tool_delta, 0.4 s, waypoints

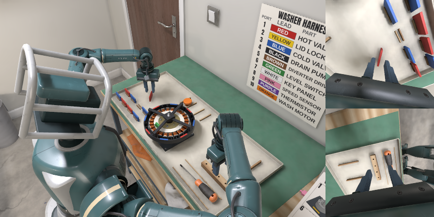R 146 721 487, -1 100 1, -83 0 -56, 46. L -127 816 1052, 0 100 0, -98 0 20, 26. Base. Camera 878, -5 67 74, 100 7 0

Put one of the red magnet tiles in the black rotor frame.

R500500500 L501499524500499497500 B500500500
